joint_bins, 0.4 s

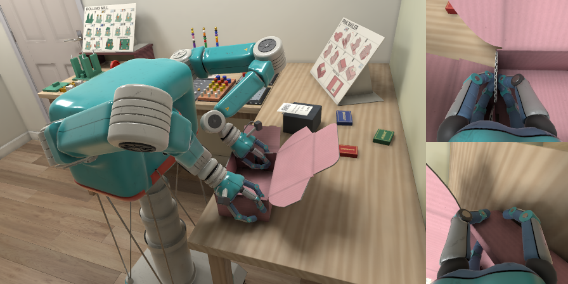R joints 115 37 -121 132 35 -67 -21, 440 -109 34, 71 9 -70, -68 34 -65, 34, tips 0 -24 123, 22 0 123, 0 23 123, -23 0 123. L joints 99 29 -101 130 46 -100 -88, 403 96 31, 73 15 -67, 60 -62 51, 1, tips 0 6 122, 8 0 121, 0 -8 122, -7 0 123. Torso joints 381. Base. Camera 647 -653 609, -42 74 -52, 90 43 -11

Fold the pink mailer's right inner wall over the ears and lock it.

130 130 129 130 130 128 127 23 128 138 124 115 128 122 128 114 122 142 128 122 135 142 150 136 159 139 114 14 128 144 137 149 128 142 128 106 142 105 128 144 129 128 128 128
